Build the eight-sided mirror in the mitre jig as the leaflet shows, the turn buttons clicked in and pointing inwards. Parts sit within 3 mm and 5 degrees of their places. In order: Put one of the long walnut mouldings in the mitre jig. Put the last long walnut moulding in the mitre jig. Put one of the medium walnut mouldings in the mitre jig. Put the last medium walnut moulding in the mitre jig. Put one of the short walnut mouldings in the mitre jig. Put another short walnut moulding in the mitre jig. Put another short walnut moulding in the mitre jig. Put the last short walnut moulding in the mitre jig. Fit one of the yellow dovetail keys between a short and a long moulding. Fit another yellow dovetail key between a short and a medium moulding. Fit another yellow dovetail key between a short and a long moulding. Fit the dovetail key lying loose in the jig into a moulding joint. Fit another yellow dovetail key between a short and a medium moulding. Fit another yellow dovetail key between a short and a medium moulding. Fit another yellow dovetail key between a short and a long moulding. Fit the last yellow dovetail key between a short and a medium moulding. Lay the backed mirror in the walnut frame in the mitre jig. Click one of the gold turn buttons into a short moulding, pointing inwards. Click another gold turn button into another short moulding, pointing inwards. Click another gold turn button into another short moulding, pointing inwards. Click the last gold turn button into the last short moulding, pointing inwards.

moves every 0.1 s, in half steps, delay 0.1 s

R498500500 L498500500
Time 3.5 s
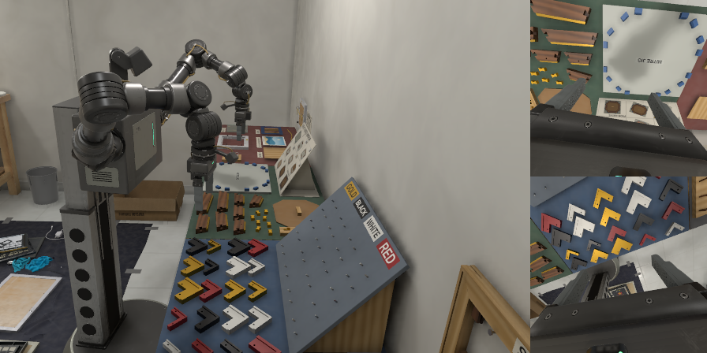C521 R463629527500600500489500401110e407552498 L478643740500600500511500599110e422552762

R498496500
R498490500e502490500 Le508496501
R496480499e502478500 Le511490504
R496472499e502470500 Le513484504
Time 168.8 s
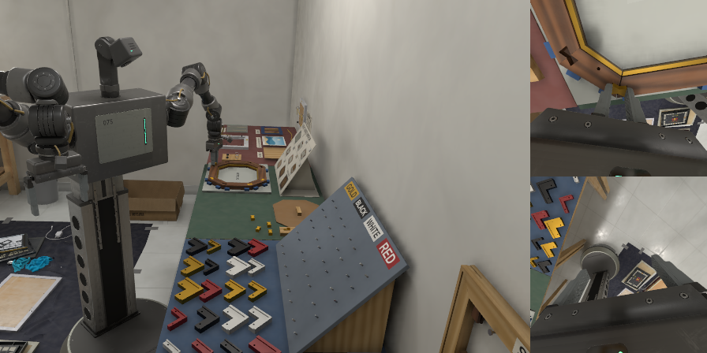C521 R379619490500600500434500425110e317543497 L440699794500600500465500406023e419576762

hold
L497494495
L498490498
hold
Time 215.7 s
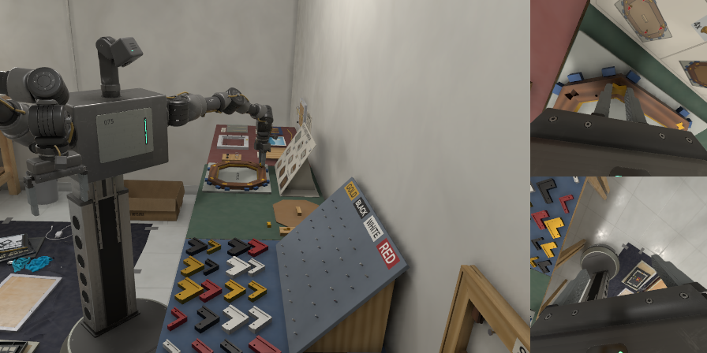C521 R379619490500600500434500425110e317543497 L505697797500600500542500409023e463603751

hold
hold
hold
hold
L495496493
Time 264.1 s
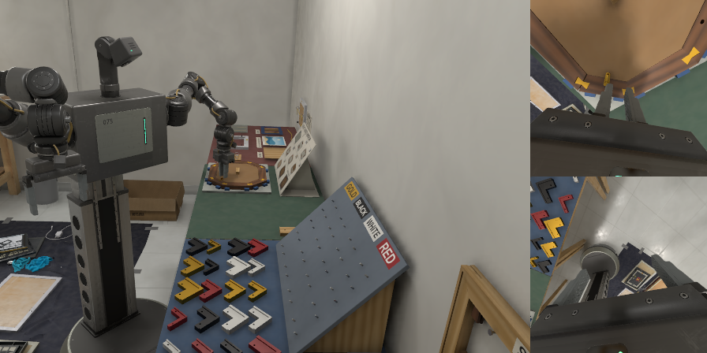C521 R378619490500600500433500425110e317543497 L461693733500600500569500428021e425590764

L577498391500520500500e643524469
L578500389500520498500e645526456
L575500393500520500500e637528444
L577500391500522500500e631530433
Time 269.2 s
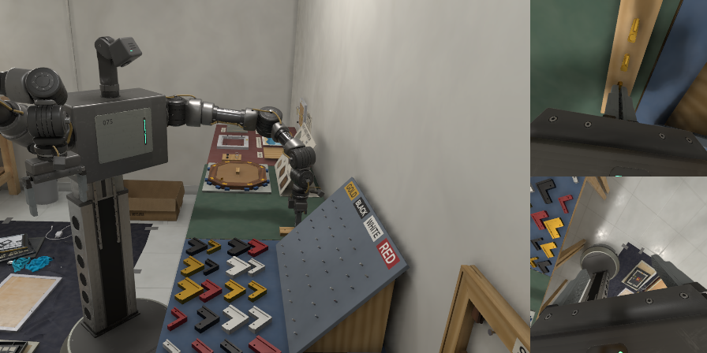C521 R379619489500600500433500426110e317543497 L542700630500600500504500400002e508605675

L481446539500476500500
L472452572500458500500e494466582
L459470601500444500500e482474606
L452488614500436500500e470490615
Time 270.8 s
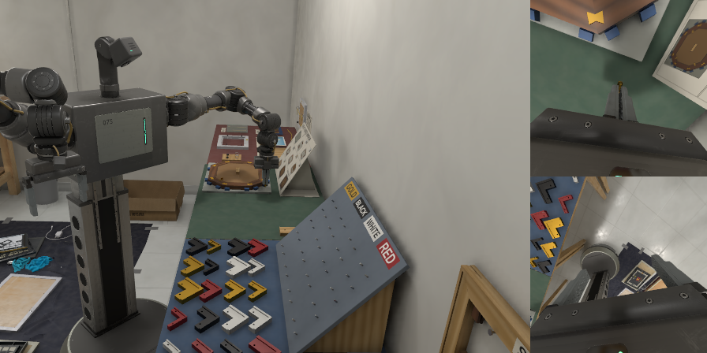C521 R379619489500600500433500426110e317543497 L506690718500600500596500527002e462598752

L454500616500432500500
L456508604500438500500
L462516591500446500500
L473522564500462500500e463506516
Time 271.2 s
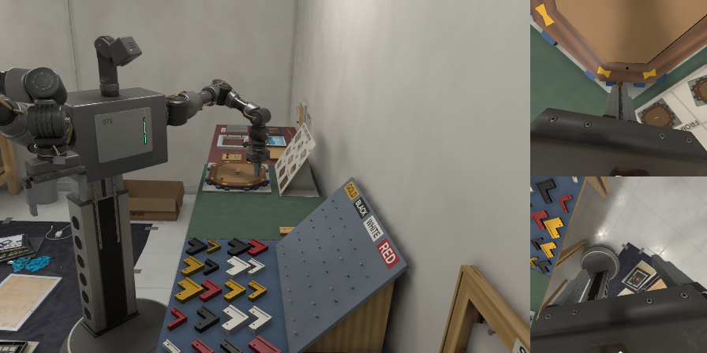C521 R379619489500600500433500426110e317543497 L497692740500600500574500567002e447594759

L484526534500480498500
L494520511
L498508502502498500500
hold
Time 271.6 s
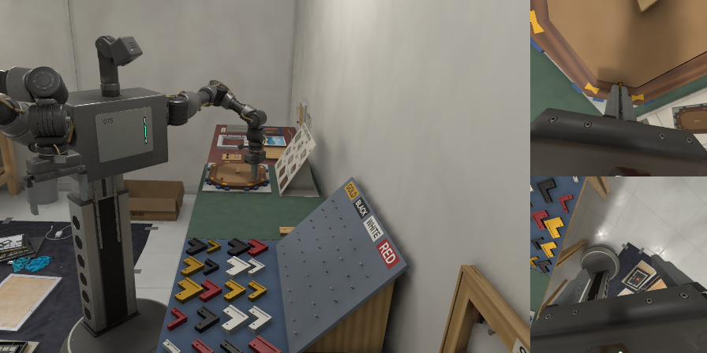C521 R379619490500600500433500425110e317543497 L496696745500600500567500574002e445596760

hold
hold
hold
L498500500
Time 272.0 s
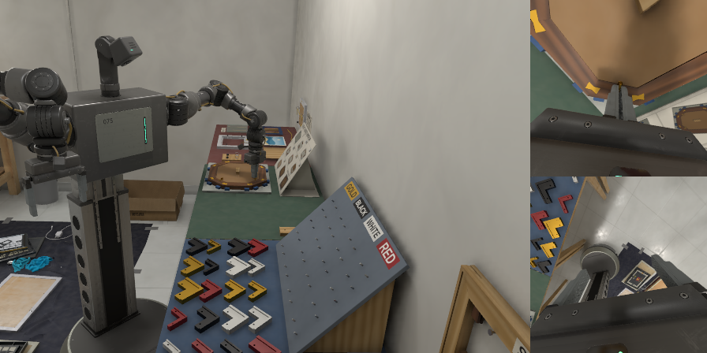C521 R378620489500600500433500426110e317543497 L495696745500600501567500574002e445596760

L498502498
hold
hold
hold
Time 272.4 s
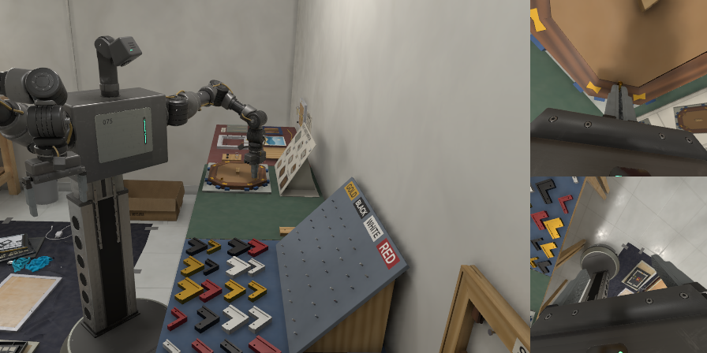C521 R379619489500600500433500426110e317543497 L495696744500600501568500574002e445596760

hold
hold
L498500500
L496500499
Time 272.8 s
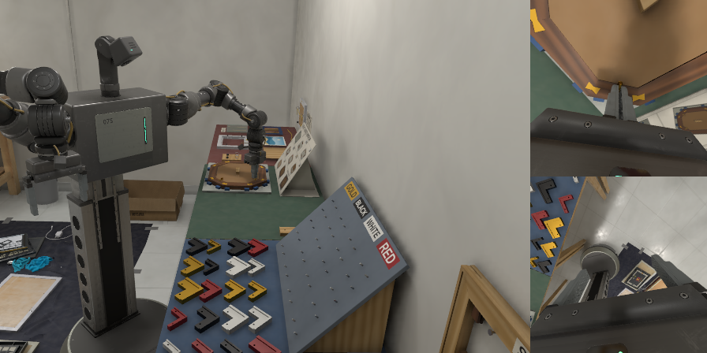C521 R379619490500600500433500425110e317543497 L496696745500600500567500574002e445596760

L496502497
L496504497
L496504497
L496506499
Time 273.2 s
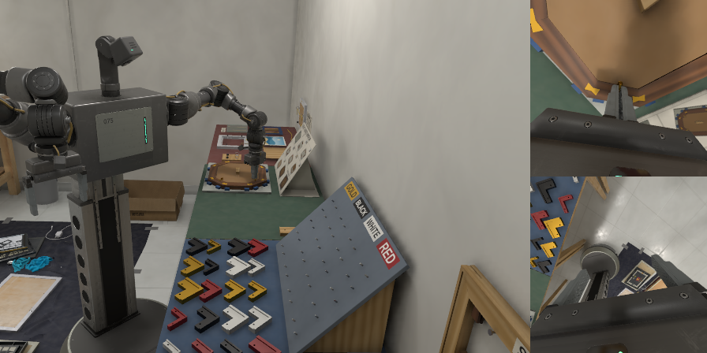C521 R379619489500600500433500426110e317543497 L495697745500600501567500574002e445596760

L498506500
L500506500
L500506500
L498508502
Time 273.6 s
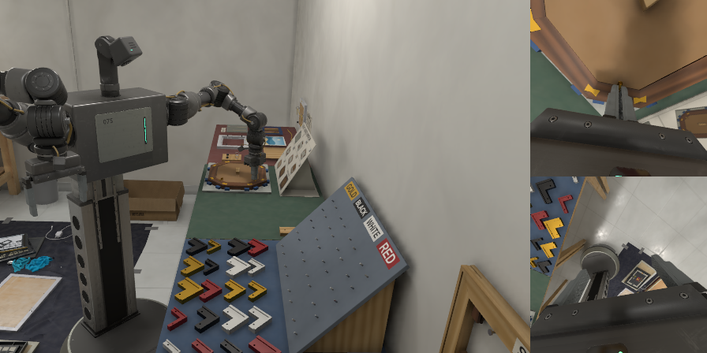C521 R379619489500600500433500426110e317543497 L495699744500600501568500574002e446597760

hold
L498500500
hold
hold
hold
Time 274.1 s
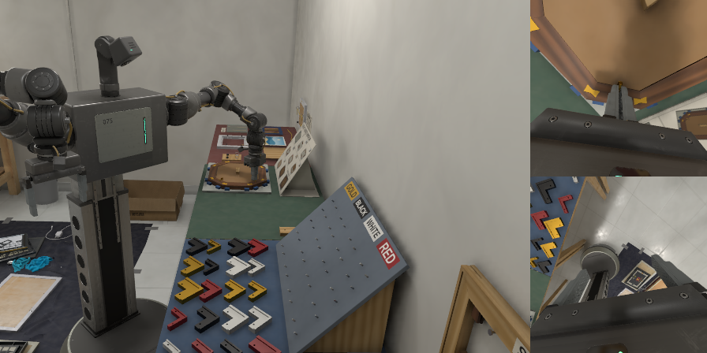C521 R379619489500600500433500426110e317543497 L495699744500600501568500574002e446597760

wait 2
L498508502
L498518502
L498526502
L498530500
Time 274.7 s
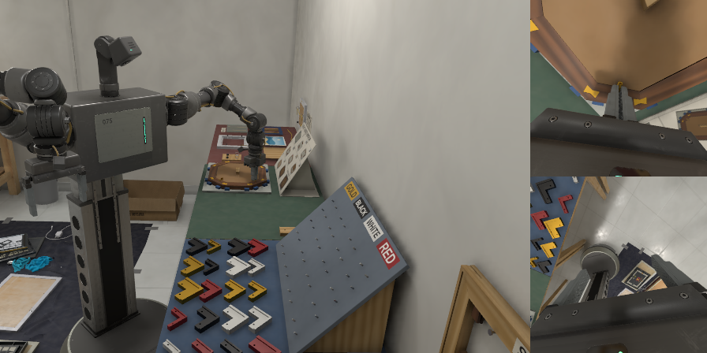C521 R378619489500600500433500426110e317543497 L495700745500600501567499574003e447597759

L498530500
hold
hold
hold
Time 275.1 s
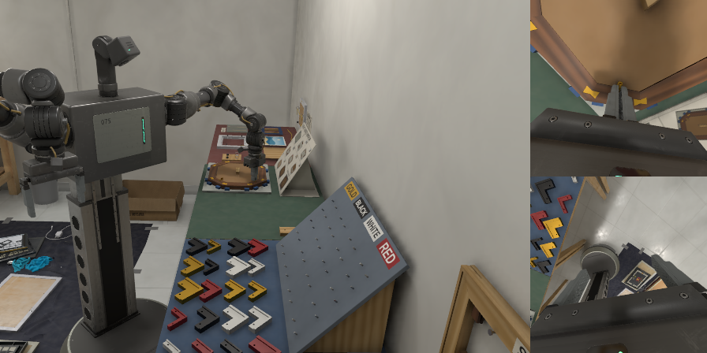C521 R378620488500600500433500425110e317543497 L495700745500600502567499574003e447597759

L498516500
L498504500
L498500500
hold
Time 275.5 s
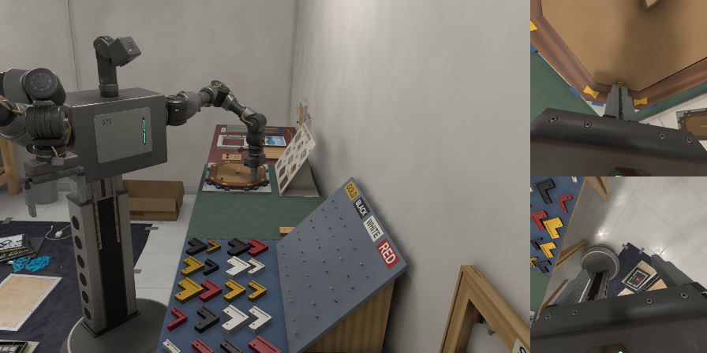C521 R379619489500600500433500425110e317543497 L495700745499600501568500574002e446597760

hold
hold
L498500500500502500519
hold
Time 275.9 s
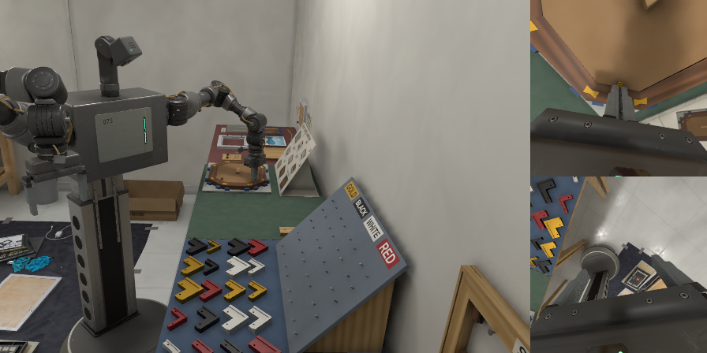C521 R379619489500600500433500426110e317543497 L495700745500600501568500574002e446596760

hold
L498500500
L498498500
L498492500
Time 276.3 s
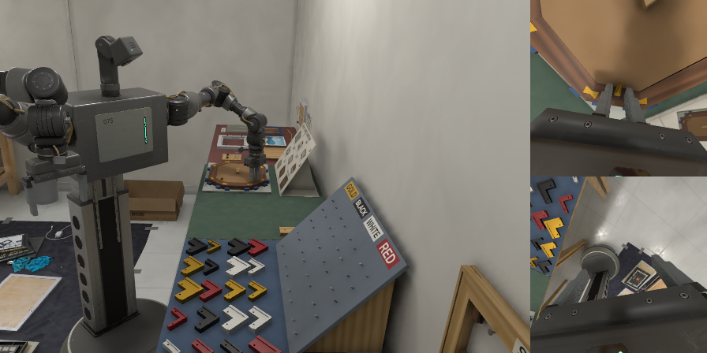C521 R379619489500600500433500426110e317543497 L495700745500600500568500573021e446596760

L499484496
L505474481500510500500
L515466458500522500500
L531474426500542500500
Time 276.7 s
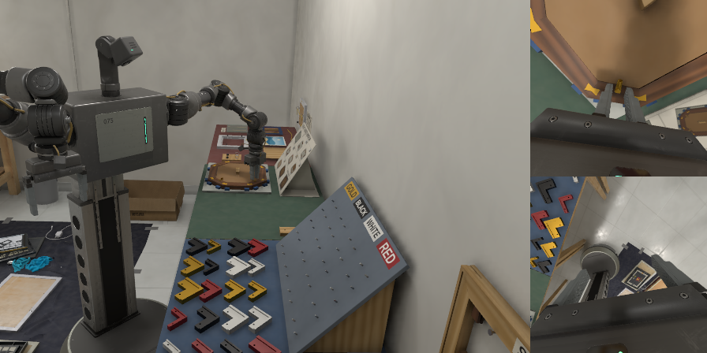C521 R379619489500600500433500426110e317543497 L496696742500600500572500570021e447595759

L546486398500558500500e570512471
L554494383500568500500
L557498378500572500500
L555500379500572500500
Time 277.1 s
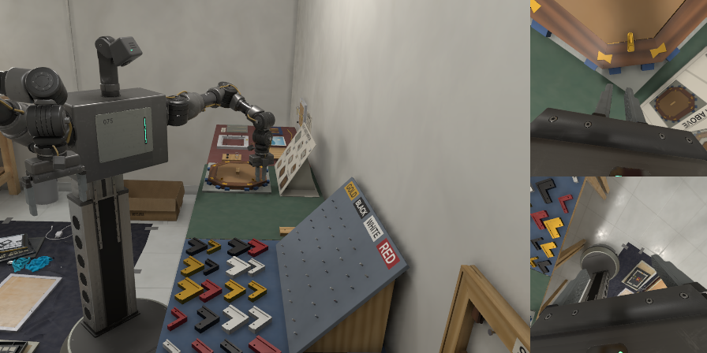C521 R379619489500600500433500426110e317543497 L507693722500600500594500534021e464597751

L553500379500570500500
L553498381500570500500
L552500383500570500500
L554500383498570500500
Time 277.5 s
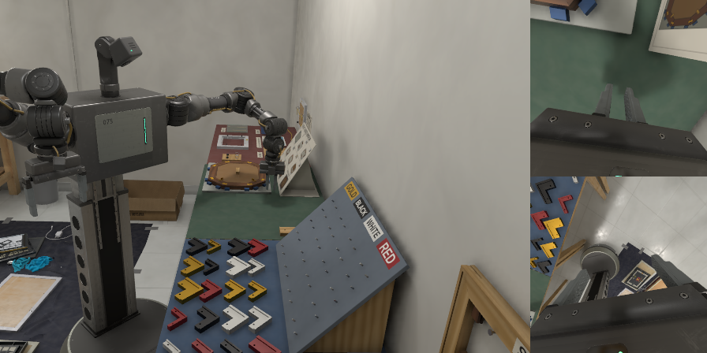C521 R379620489500600500433500426110e317543497 L518693696500600501598500482021e483601735

L554500383498570500500e578510402
L554500383500570498500
L555498379500570498500
L553500381500570500500
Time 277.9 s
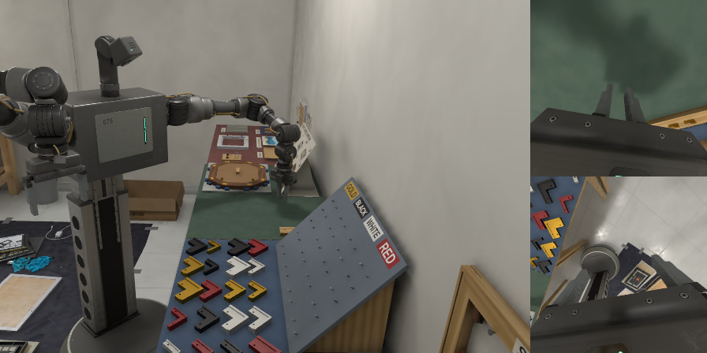C521 R379619489500600500433500425110e317543497 L531693671500600500577500436021e498603713

L553498377498572500500e550496375
L553500381498570498500e540488371
L554500385498568498500e533492364
L548510399500560498500e518500369
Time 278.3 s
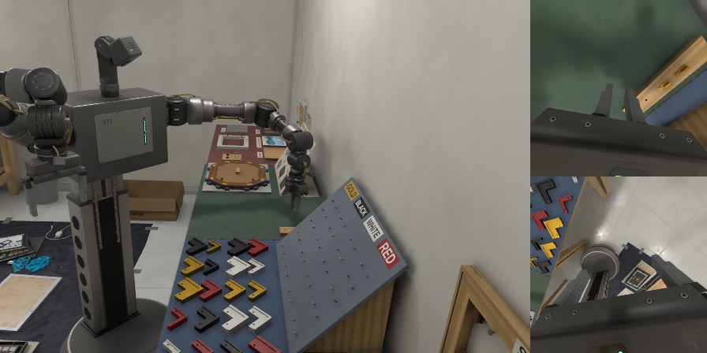C521 R379619489500600500433500426110e317543497 L542693646500600500535500406021e507602686

L536518417500550498500
L523526449500532498500
L510528479500516498500
L501518496
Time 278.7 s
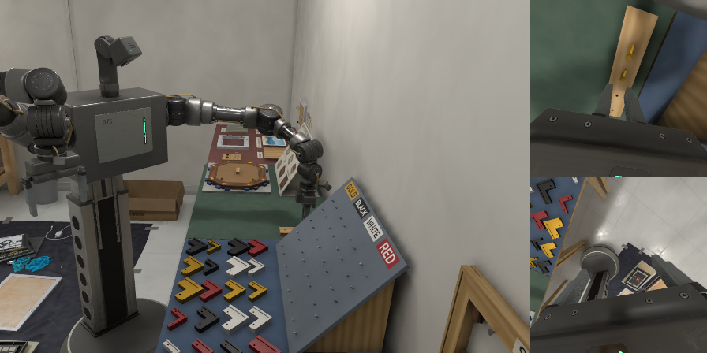C521 R379620489500600500433500426110e317543497 L550697630500600500505501400021e508604669

L498506502
hold
hold
L506508501500498500492
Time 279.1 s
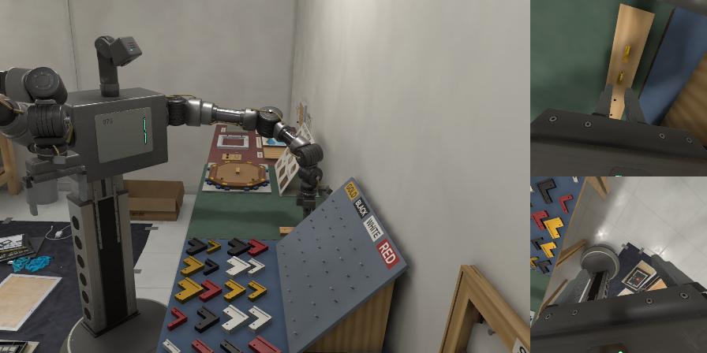C521 R379619489500600500433500425110e317543497 L550699630500600500504500400021e508605669

L516518501
L516524503
L508522501
L502514502
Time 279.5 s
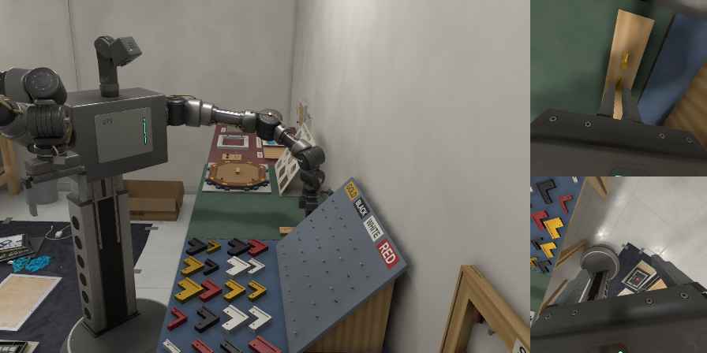C521 R379619489500600500433500426110e317543497 L553703630500600500505500400013e508608665

hold
hold
hold
L498498500500500500486
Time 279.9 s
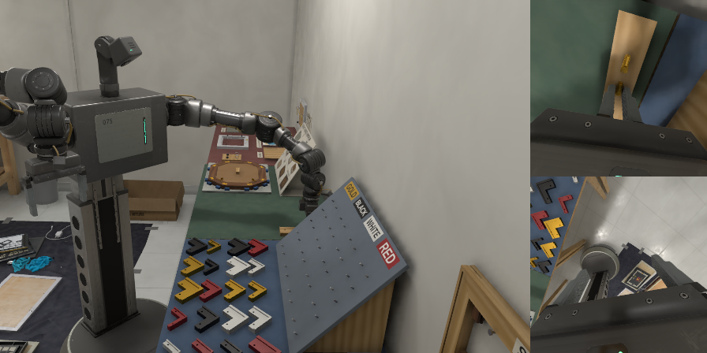C521 R379619489500600500433500426110e317543497 L553704630500600500505500400013e508609664

hold
hold
hold
hold
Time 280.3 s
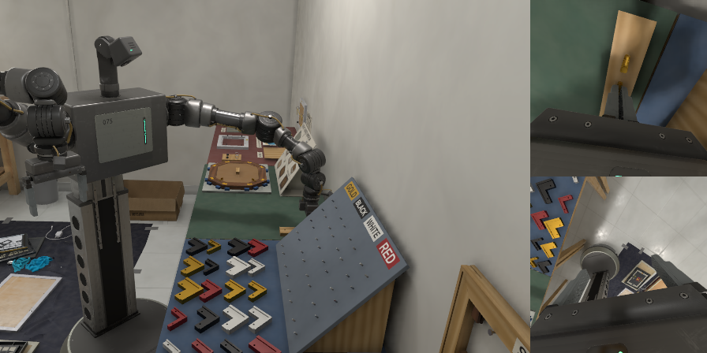C521 R379619489500600500433500426110e317543497 L553704630500600500505500400002e508609664

hold
L498498502
L498492502
L498484502
L498470502
L495458507500496500500
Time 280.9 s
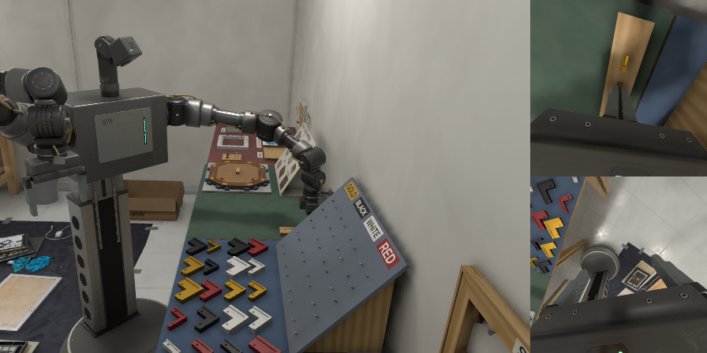C521 R379619489500600500433500426110e317543497 L553701630500600500505500400002e508607665

L483448530500480500500
L472446558500460500500
L461462589498440500500e495470615
L449480611500428502500e482480629
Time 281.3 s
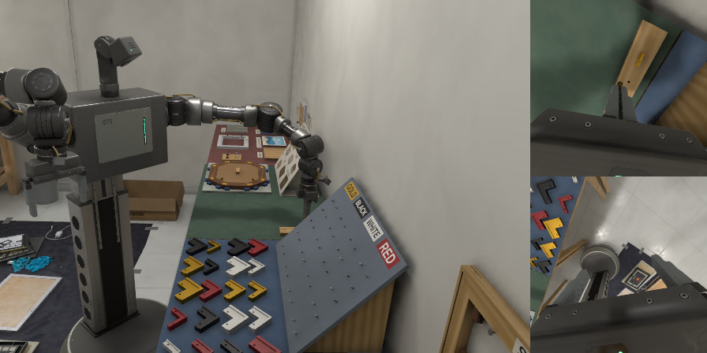C521 R379619489500600500433500426110e317543497 L548691641501600500531500405002e508600683

Re504500501 L443494618500422502500e472496629
L443500618500420502500e463508624
L445498619500418500500e456502618
L443502618500420500500e451504611
